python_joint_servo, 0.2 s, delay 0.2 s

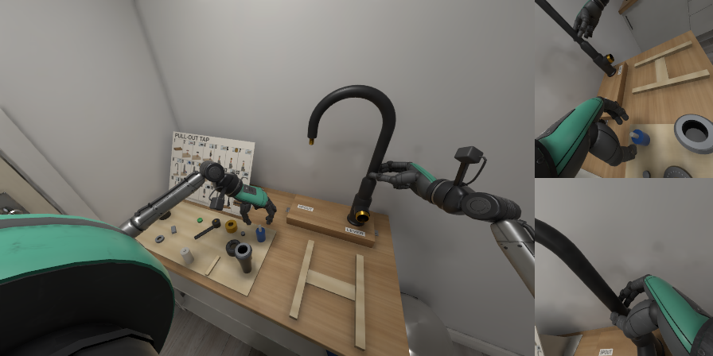R joints 45 19 -32 87 60 -41 52, 629 22 1031, 6 92 -39, 100 -6 3, 19, tips 24 31 123, 25 66 125, 8 64 124, -10 43 56, -22 42 51. L joints -2 54 9 117 78 -74 -33, 411 295 898, 0 0 -100, -64 77 0, 46, tips 15 -16 124, 24 -77 126, 6 -77 126, -10 -40 66, -22 -39 60. Torso joints 270. Base. Head 32 31. Camera 116 48 1340, 67 46 -59, 53 -84 -5
right.servo_j([0.792, 0.339, -0.559, 1.513, 1.052, -0.724, 0.902])
right.gripper.move(0.019)
right.move_thumb(0.024, 0.031, 0.123)
right.move_index(0.025, 0.066, 0.125)
right.move_middle(0.008, 0.064, 0.124)
right.move_ring(-0.010, 0.043, 0.056)
right.move_little(-0.022, 0.042, 0.051)
left.servo_j([-0.029, 0.943, 0.153, 2.050, 1.353, -1.293, -0.571])
left.gripper.move(0.046)
left.move_thumb(0.015, -0.016, 0.124)
left.move_index(0.024, -0.077, 0.126)
left.move_middle(0.006, -0.077, 0.126)
left.move_ring(-0.010, -0.040, 0.066)
left.move_little(-0.022, -0.039, 0.060)
torso.move(0.270)
base.move(0.000, 0.000, 0.000)
head.move(0.566, 0.547)

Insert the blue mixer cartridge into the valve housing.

right.servo_j([0.814, 0.336, -0.560, 1.522, 1.028, -0.766, 0.943])
right.gripper.move(0.004)
right.move_thumb(0.020, 0.065, 0.107)
right.move_index(0.021, 0.046, 0.118)
right.move_middle(0.006, 0.046, 0.117)
right.move_little(-0.021, 0.042, 0.051)
left.servo_j([-0.030, 0.943, 0.154, 2.050, 1.354, -1.293, -0.571])
left.move_thumb(0.015, -0.017, 0.125)
left.move_index(0.024, -0.078, 0.126)
left.move_little(-0.021, -0.039, 0.060)
